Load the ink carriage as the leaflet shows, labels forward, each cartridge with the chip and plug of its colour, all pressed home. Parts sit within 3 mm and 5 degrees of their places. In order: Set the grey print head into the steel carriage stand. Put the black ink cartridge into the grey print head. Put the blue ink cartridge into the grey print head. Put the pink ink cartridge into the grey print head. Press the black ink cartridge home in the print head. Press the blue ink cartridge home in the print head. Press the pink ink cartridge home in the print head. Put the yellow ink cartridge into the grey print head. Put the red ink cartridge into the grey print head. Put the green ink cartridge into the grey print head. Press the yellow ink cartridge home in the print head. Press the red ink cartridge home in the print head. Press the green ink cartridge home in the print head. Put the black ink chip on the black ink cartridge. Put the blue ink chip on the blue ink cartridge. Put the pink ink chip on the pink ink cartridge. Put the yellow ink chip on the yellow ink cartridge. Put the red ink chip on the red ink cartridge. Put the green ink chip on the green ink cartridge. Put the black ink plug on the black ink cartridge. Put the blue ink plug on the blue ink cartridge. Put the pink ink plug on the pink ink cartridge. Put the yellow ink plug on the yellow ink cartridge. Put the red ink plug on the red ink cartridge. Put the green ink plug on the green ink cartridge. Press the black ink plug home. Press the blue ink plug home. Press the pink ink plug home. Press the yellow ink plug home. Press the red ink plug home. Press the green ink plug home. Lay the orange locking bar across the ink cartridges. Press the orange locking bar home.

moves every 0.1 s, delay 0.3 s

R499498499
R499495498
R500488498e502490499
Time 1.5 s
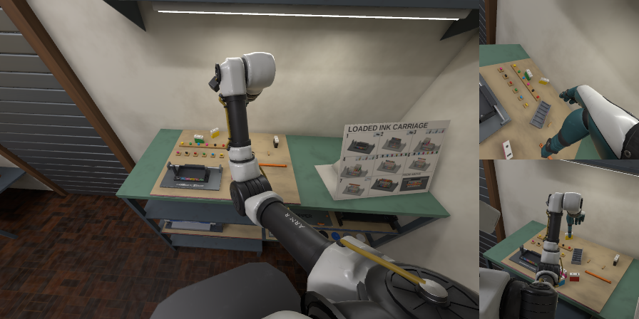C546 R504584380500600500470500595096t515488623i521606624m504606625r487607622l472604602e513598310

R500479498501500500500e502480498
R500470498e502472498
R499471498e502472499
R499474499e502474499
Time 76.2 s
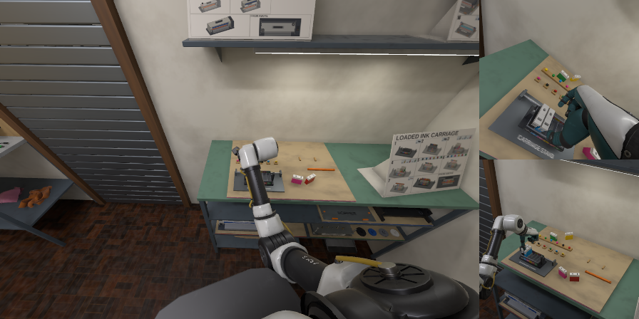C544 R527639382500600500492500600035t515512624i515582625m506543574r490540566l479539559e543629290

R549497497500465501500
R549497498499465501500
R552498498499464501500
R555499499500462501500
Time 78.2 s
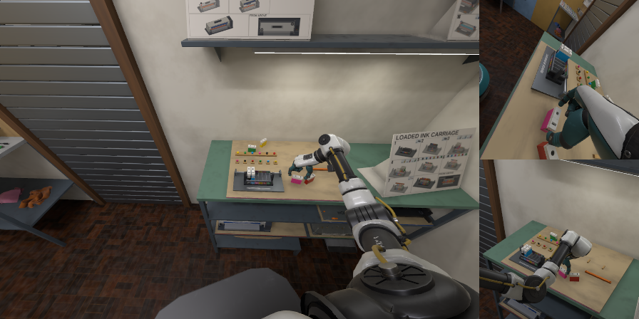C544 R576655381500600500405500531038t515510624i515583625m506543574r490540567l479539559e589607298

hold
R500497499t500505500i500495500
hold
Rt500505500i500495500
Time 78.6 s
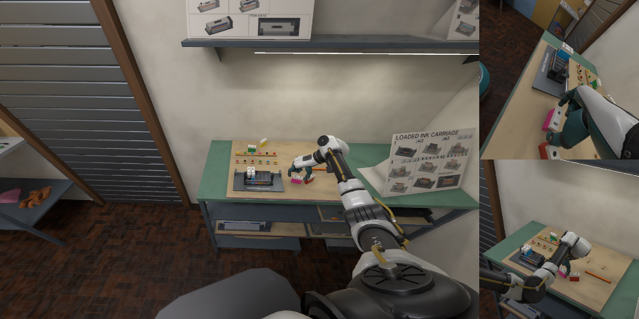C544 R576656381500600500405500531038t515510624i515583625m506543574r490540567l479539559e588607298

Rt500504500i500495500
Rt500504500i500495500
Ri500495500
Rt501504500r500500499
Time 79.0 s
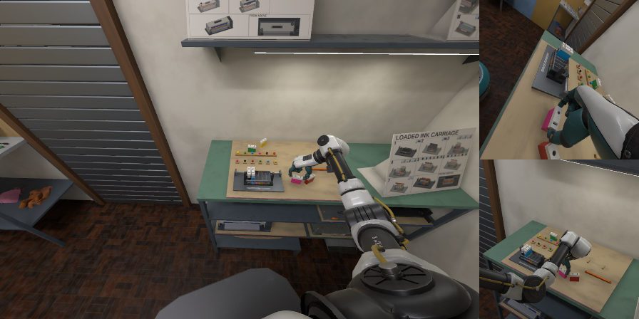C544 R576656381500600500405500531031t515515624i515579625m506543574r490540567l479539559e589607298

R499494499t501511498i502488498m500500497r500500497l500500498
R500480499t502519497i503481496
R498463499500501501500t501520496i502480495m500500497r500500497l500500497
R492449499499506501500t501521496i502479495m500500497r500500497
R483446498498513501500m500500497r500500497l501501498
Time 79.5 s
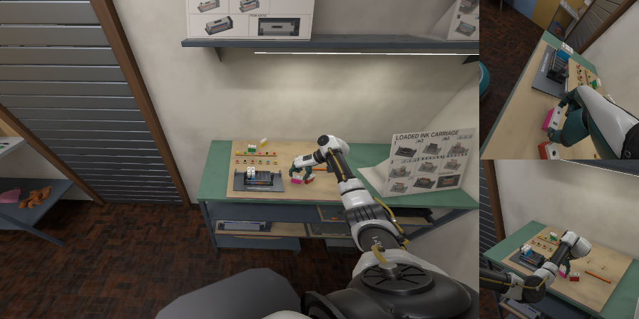C544 R576655381501600500405500531028t515517624i515575626m506543574r490540565l479539559e589607298

R468459498497524501500m500500497r500500497l501501498
R455476498496533502500m500500497r500500497l500501498
R447490499496539504500
R444496499496542505500t502522496m500500497r500501497l500500498
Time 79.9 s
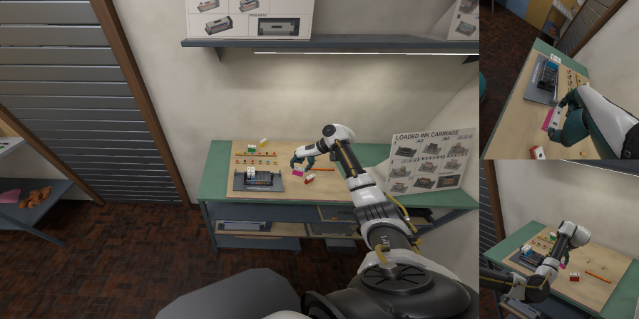C544 R573638381500600499408500539027t515517624i515574625m506543569r490540562l479540556e594603297

R444499499497542505500
R445498499498541505500m500501497l500501498
R449499499499539505500
R456502498499535504500r499501499
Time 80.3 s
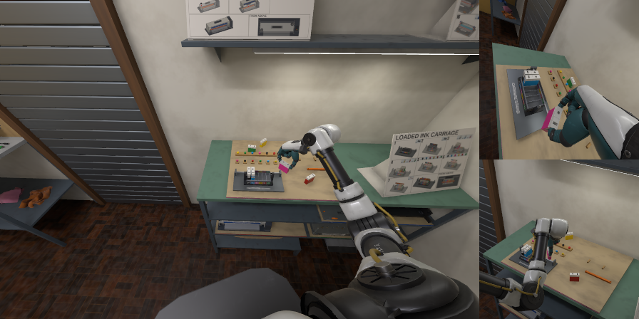C544 R550632381492600495445500584026t515517624i515574625m506543565r490540558l479541553e581617292

R464508497499528503500
R479520498499516501500
R492529499m500501499r500502499
R499523499500501500500
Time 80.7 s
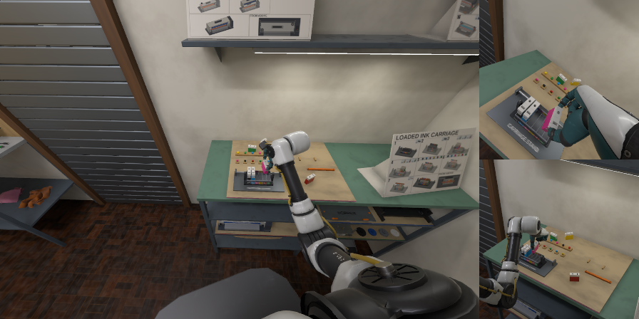C544 R533632381484599499490499599027t515517624i515574625m506544563r490541557l478542551e556628291

hold
hold
hold
hold
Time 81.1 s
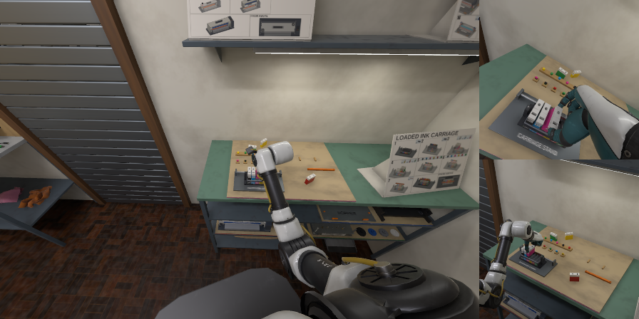C544 R528642381482598501504500600027t515517624i515574625m506545562r490543556l478542551e546631286

R499499499
R500501501500501501500
R500503502499502501500
R500504501
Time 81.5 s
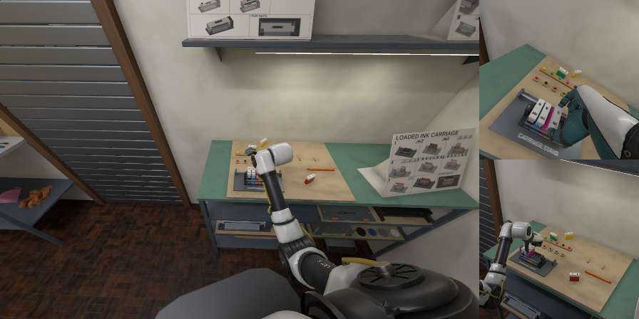C544 R528642381483598501504500600027t515517624i515574625m506545562r490543556l478542551e545631286

R499503500
R500502499
R501500499
R500499499500500496500
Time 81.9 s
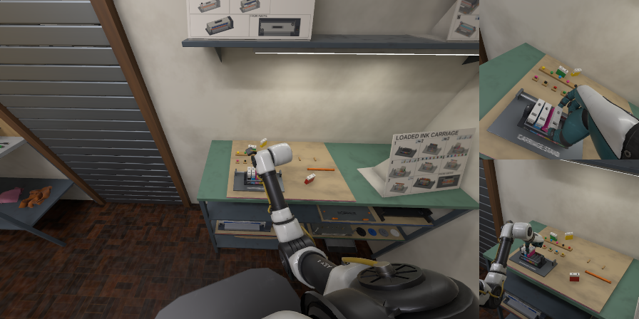C544 R528644382482598500506501600027t515517624i515574625m506545562r490543556l478542551e545631286

R496499499500500492500
R493498499500500489500
R492498499500500489500
R494501499500500491500
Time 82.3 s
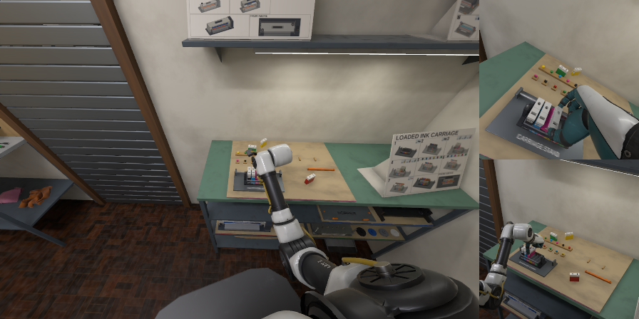C544 R528645382485599500506501600027t515517624i515574625m506545562r490543556l478542551e542631286

R496502499500500494500
R498501499
hold
hold
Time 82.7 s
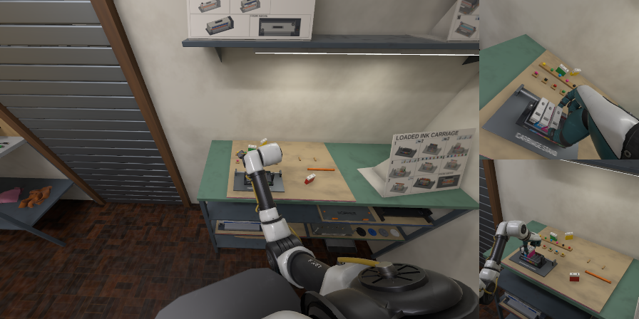C544 R526645382498600500506501600027t515517624i515574625m506545562r490543556l478542551e535631286

Rt502516497i501485497
Rt501505499i501495499
Rt500499500i500501500
Rt500497500i501503500
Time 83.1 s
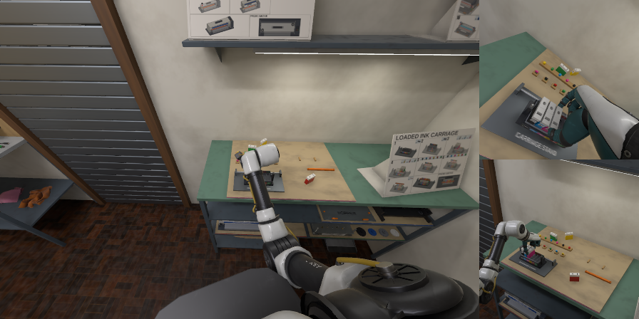C544 R526646382500600500506500600027t515517624i515574625m506545562r490543556l478542551e534630287

Rt500496500i500505500
Rt500492500i500509500m500499505r500498504l501498502
Rt500495500m500499506l500499503
Ri500504500m500500506r500498507l500498506
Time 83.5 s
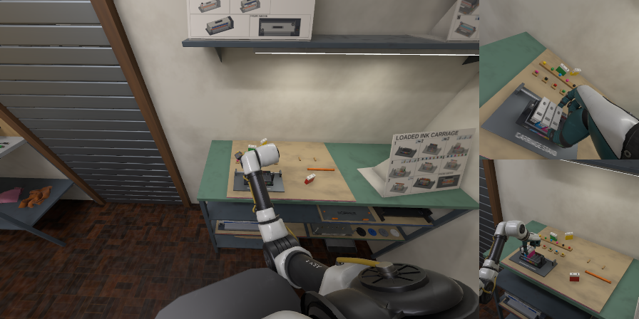C544 R526646382500600500506501600032t515514624i515577625m506545562r490543556l478542551e534631286

Rm500500506r500500504
Rm500499505r500500504l500500503
Rm500499504l501500502
Rr500500502
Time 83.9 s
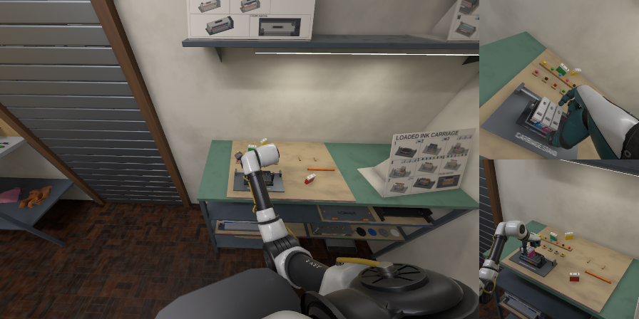C544 R526646382500600500506500600041t515509624i515585625m506545569r490541562l478540556e534631286

R500496499m500500501r500500502
R499490499m500500501l500500501
R499484499r500499501
R499482498
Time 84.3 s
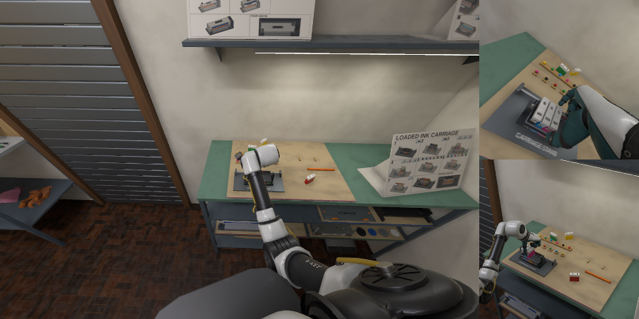C544 R526646382500600499506501600040t515509624i515585625m506544574r490541565l479539559e534630286

R500485498500500499500
hold
R499496499
R499498499
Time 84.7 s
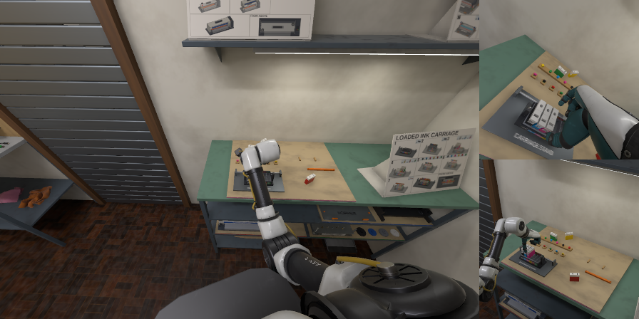C544 R526640382500600500506500600040t515509624i515585625m506543574r490540566l478539559e533629288

hold
Rt500506500i500494500
R498499499t500512500i500488500
R497499499i500488500
R494498499t500510500i500488500
R492498499t500509500i500495500
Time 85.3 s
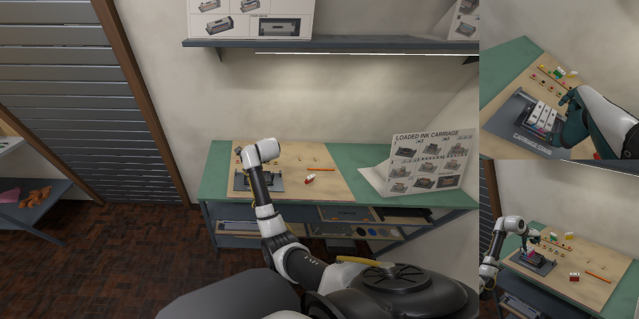C544 R526639382500600500506500600035t515512624i515581625m506543574r490540566l478539559e533629289

R490499499499499500500t500508500i500495500
R489499499t500503500i500496500
R489498499499499500500t500503499i500495499
R489498499t501518495i502482495m500500498r500501498l501500498
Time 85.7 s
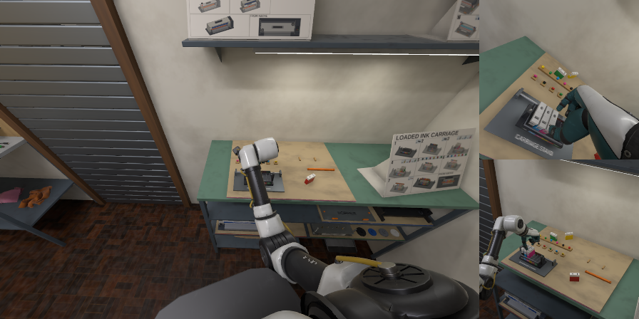C544 R524640382500600499506501600016t515525625i515569625m506543574r490540566l478539559e530628289

R489499499499499500500t501507498i501493498m500500499r500500499l501500500
R490499499t501515496i502487496m500500497r500500498l500500498
R492499499t499490503i498510503m500500501r500500501l500500501
R494499499
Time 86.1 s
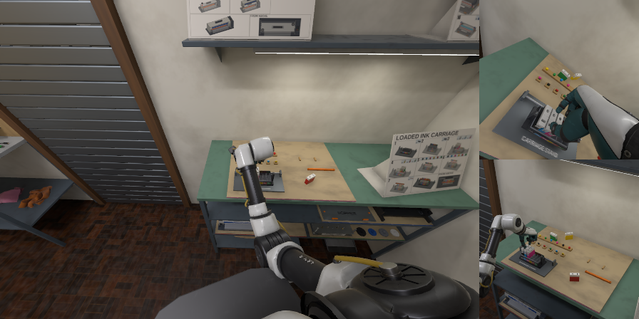C544 R520640382500600498505502600000t515536622i516556623m506543573r490540565l479539558e527627289

R496503499i498511503
R498508499
R499511499499500500500
R500511499
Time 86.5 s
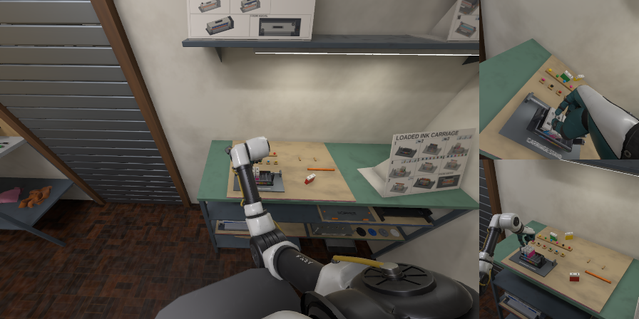C544 R517640382500600497504503600007t515531624i515563625m507544574r490540566l479539559e525627289

R500514498
R500516498
R500516498
R500513498499500500500t501501500i500502501
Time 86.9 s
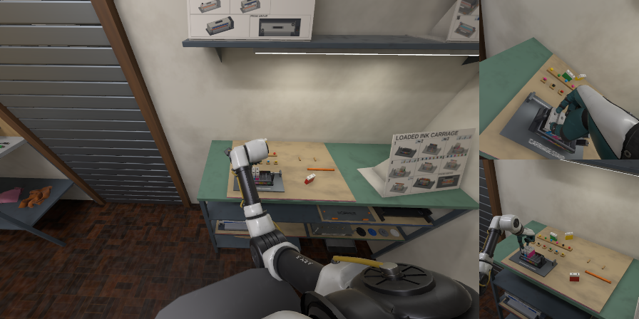C544 R516643383500600497504503600011t515528625i515564625m507544574r490540566l479539559e525628289

R499508498i500504501
R499503498
R499493498i500504501
R501483498i499504501
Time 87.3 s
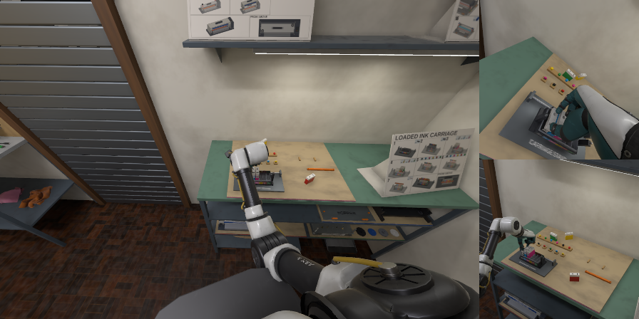C543 R517645384500600499504501600011t515527625i515563625m507544574r490540566l479539559e526628289

R508482499
R514491498i500499500
R512503497
R506509498
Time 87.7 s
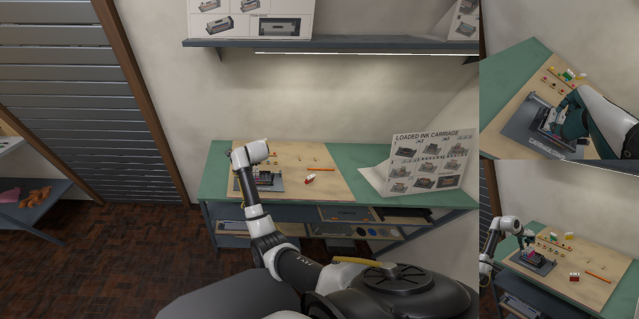C544 R517641382500600497504503600012t515528625i515567626m507544574r490540566l479539559e526627289

R500511499
R499513499t499500500
R499516498i499500500
R500517498
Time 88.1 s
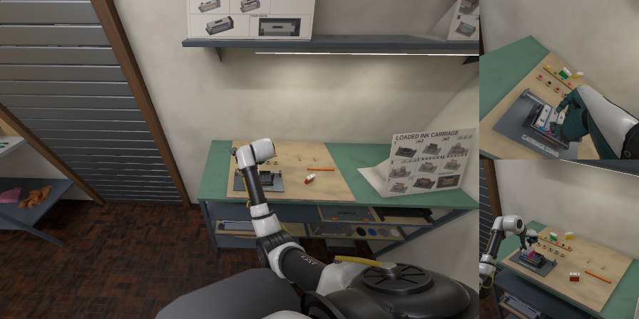C544 R521642382500600497504503600011t516528625i515565626m507544574r490540566l479539559e529628289

R500516498i499501500
R499511498
R499505498
R499497498t499502499i499503500
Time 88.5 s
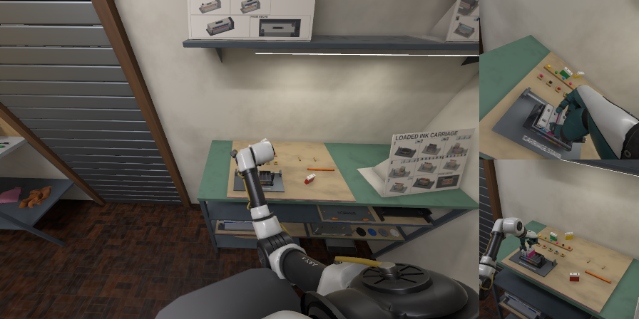C544 R522645383500600498504502600011t515527625i515564625m507544574r490540566l479539559e530629289

R502489498t500501499
R505482499i499502501
R509486498t500499500i500500501
R512496498i500499500
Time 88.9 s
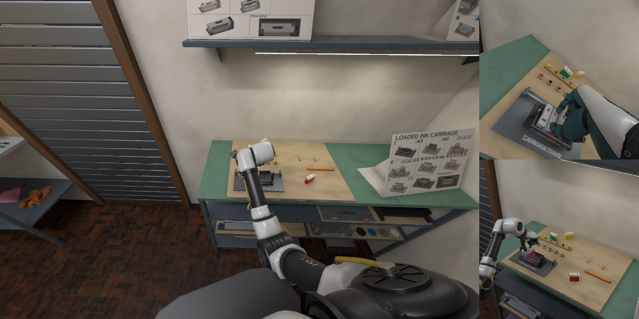C544 R522644382500600497504503600011t515529624i515565625m507544574r490540566l479539559e530629288

R509505498
R504509499
R500512498
R499516498i500499500
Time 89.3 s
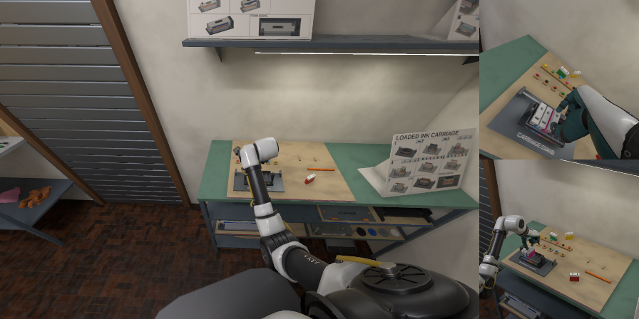C544 R526641382500600497504503600011t515528624i515566626m507543574r490540566l479539559e534629289

R499516498t501508498i501492498m500500499r500500499l500500499
R499516498t502515496i503486496m500500497r500500497l500500497
R499515498t502522493i503479493
R499509497t502514496i503484495m500500497r500500497l501501497
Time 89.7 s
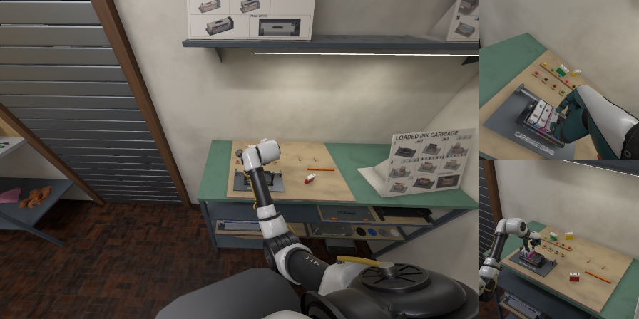C544 R526644383500600498504502600012t515527624i515565625m507543574r490540566l479539559e535630289

R498499495t499487504i499509503m500500502r500500502l500500502
R498487496i498515504r500500502l500499503
R499482497i497516504
R499485499i498508501m500500502r500500502
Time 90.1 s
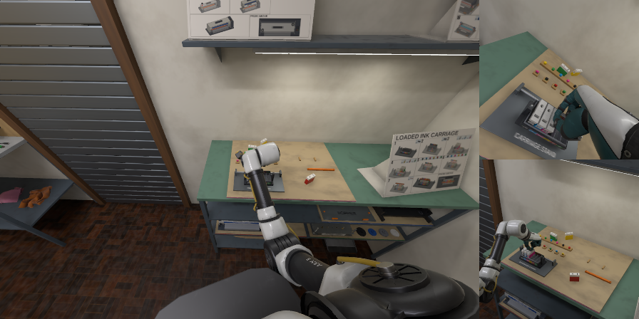C544 R526646383500600498504502600000t516543620i517554622m507544570r490540562l479540556e535630288

Ri500499500
hold
hold
R499497499
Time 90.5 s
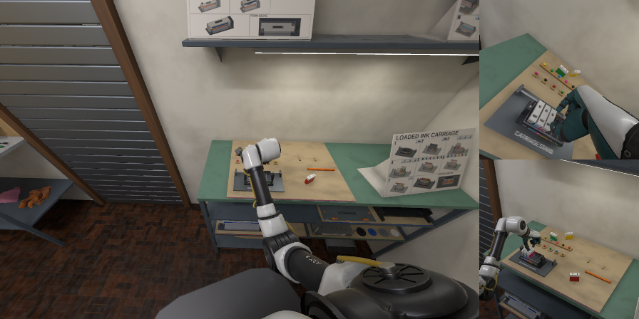C544 R526641382500600497504503600012t515529624i514569626m507544574r490540565l478539559e534629289

R499494499i500499500
R500494498
hold
hold
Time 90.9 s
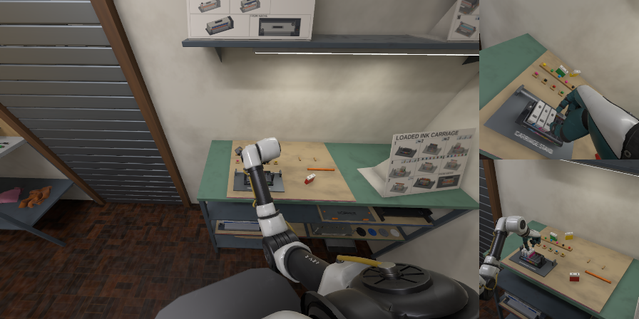C544 R526641382500600497504503600012t515528624i515566626m507543574r490540566l478539559e534629290

hold
R501496499t500488500i500512499
R506495500500502500500t500478500i500522499
R521494500500507500500i500519500
R538496501501513500500
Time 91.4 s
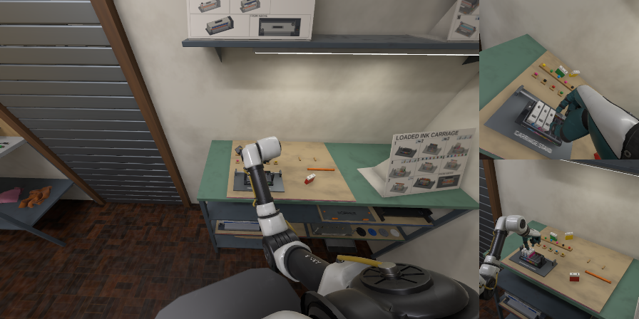C544 R526640382500600497504503600012t515528624i515566626m507543574r490540566l478539559e534629290

R555497501501518500500i500503500
R567498502501522500500
R572498502501524499500
R573499502501524499500
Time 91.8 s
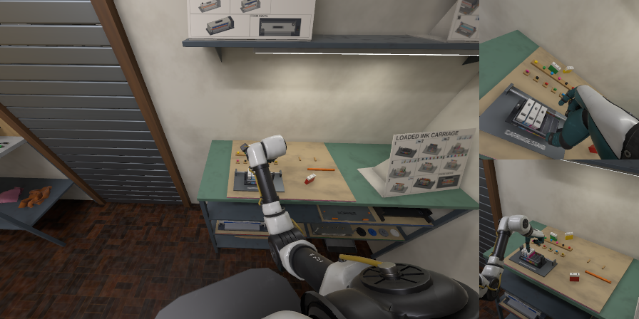C544 R537639382499600497517503599043t515507624i515587626m507543575r490540566l478539559e546629291

R567498502501522499500
R558497501501520499500
R540497500501514499500
R523498500501508499500
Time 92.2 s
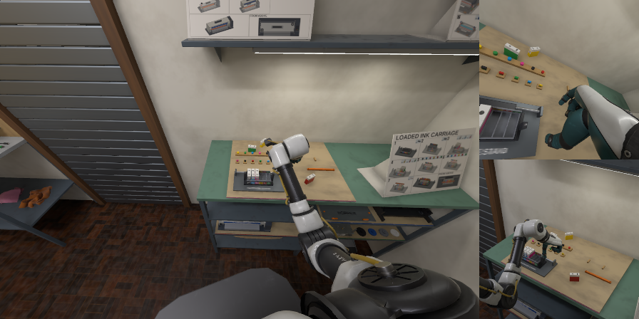C544 R566639384499600499548502588044t515506624i515587625m507543575r490540566l478539559e568624291

R509498500
R502498499500501499500
R499498499
hold
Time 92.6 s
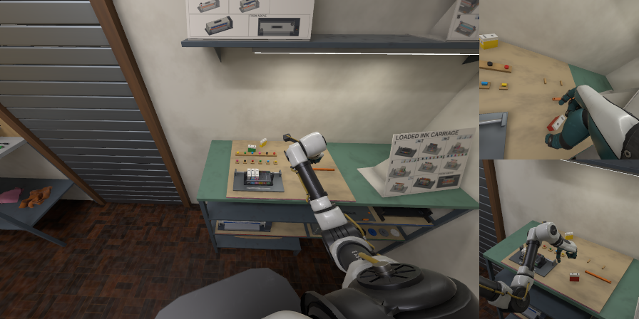C544 R581639384499600500563500578044t515506624i515587625m507543575r490540566l478539559e576621291

B500500501
B502499508
B505496520
B509494535
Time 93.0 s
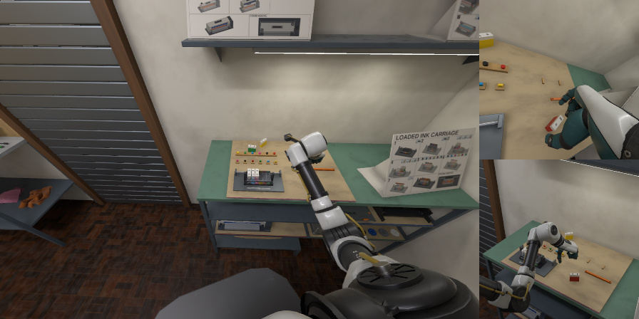C544 R582638384500600500563500578044t515506624i515587625m507543575r490540566l478539559e576621291

B513492549
B516490561
B518489569
B520488575
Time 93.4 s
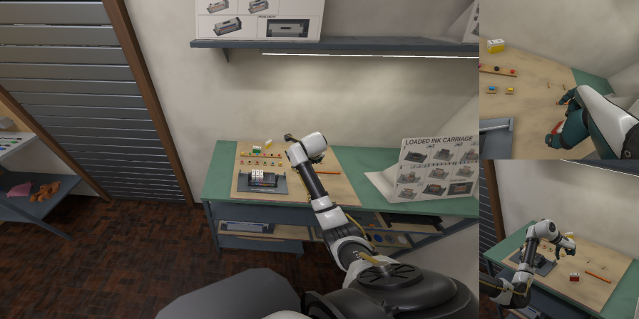C543 R582638385500600500563500578044t515506624i515587625m507543575r490540566l478539559e575621295

B520488577
B520488576
B518489571
B517490563
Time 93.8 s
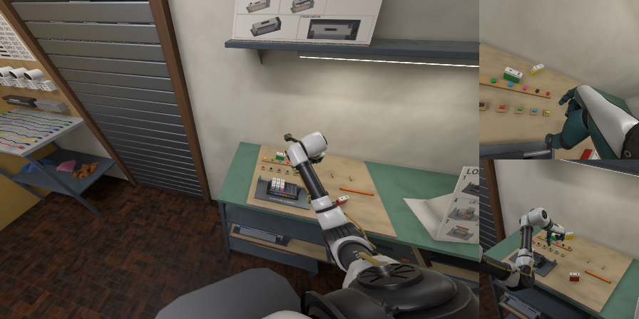C544 R582639384500600500563500578044t515506624i515587625m507543575r490540566l478539559e575621291

B514492553
B510494540
B506496526
hold
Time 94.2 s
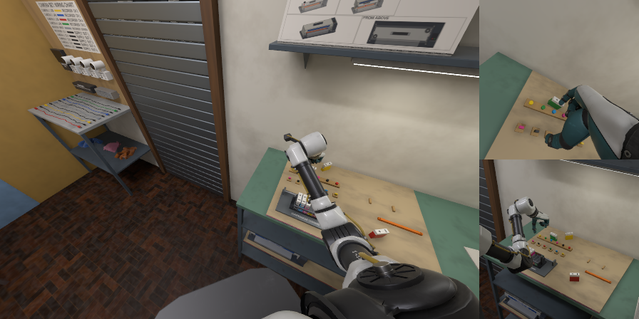C544 R581639384500600499563500578044t515506624i515587625m507543575r490540566l478539559e574621293

hold
hold
hold
hold
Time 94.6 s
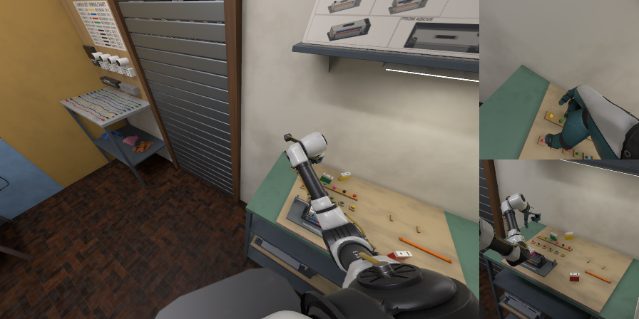C544 R582638384500600499563500578044t515506624i515587625m507543575r490540566l478539559e576621290

hold
hold
hold
R501498499
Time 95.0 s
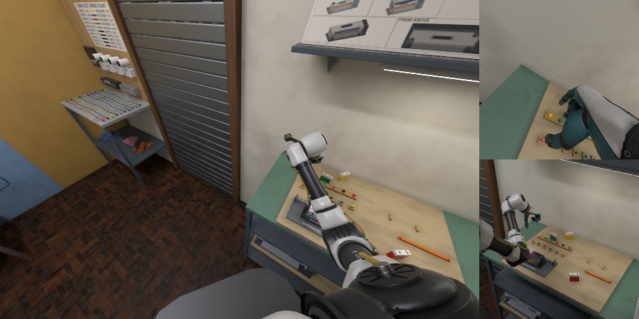C544 R582638384500600500563500578044t515506624i515587625m507543575r490540566l478539559e576621291

R509498499500503500500
R522498499500508500500
R540498500500514500500
R555499501500518500500
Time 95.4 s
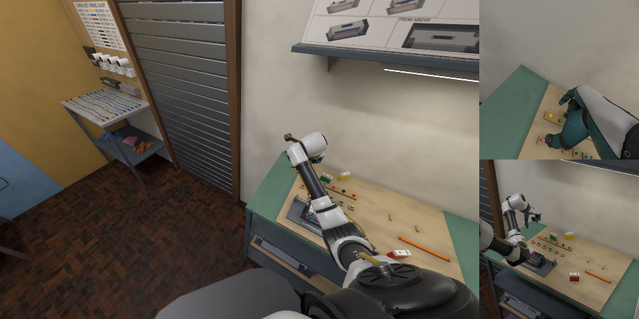C544 R582638384500600500563500578044t515506624i515587625m507543575r490540566l478539559e576621291

R567498501500522500500
R572498501501524500500
R572497501501524499500
R567499501500523499500
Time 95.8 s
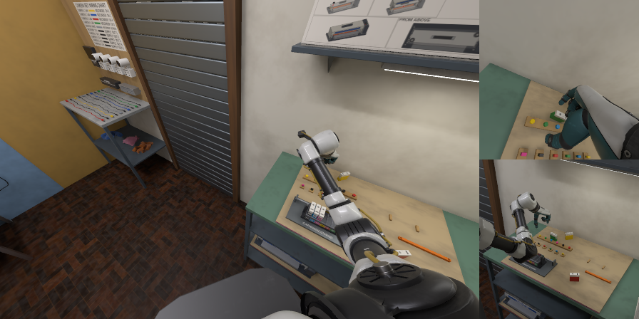C544 R600639385500600499578501563044t515506624i515587625m507543575r490540566l478539559e584616292

R555508501500519499500
R542519500500515499500
R523523499501508499500
R508520499501503499500
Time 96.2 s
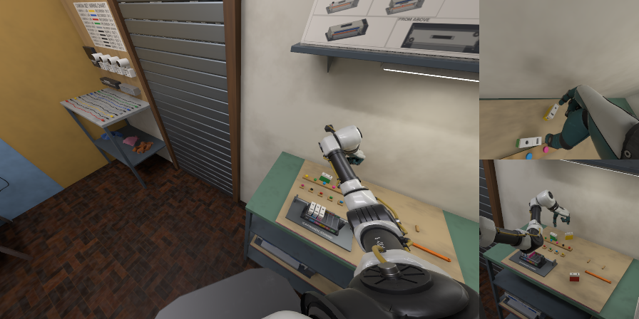C544 R632640386499600499595501531044t515506624i515587625m507543575r490540566l478539559e589605299

R500512499
hold
hold
hold
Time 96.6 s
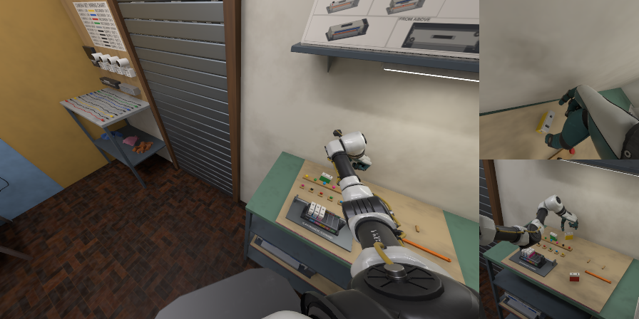C544 R638649386499600500597501524044t515506624i515587625m507543575r490540566l478539559e586604303

hold
hold
R499507498t500506500i500495500
R499515498
R499517498i500495500
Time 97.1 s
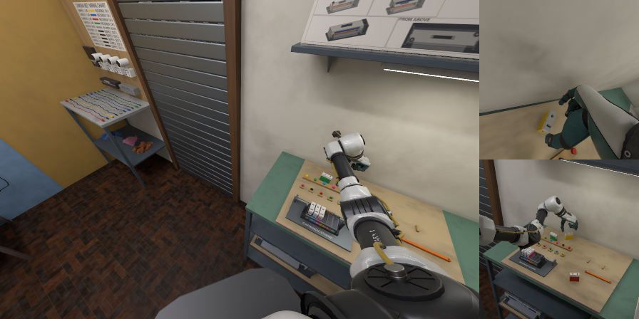C544 R638649386500600500597500524044t515506624i515587625m507543575r490540566l478539559e586604303

R499512499t500504500i500495500
R499506498i500495500
Rt500503500i500495500
R499498498t500503500i500495500
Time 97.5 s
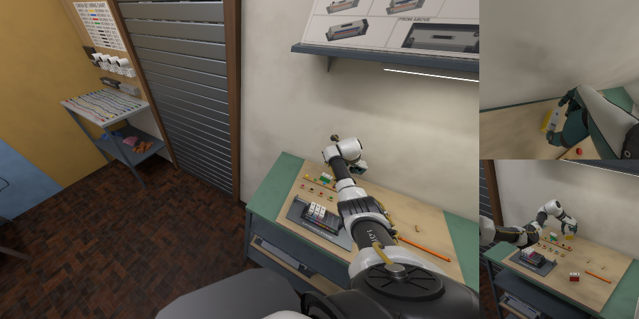C544 R638655386500600500597500524035t515512624i515581625m507543575r490540566l478539559e584605303

R499497499500501500500t500504500i500495500
Rt500504500i500495500
R499496498m499500499r500500499
R499490498t501512499i501489498m500500497r500500497l501501498
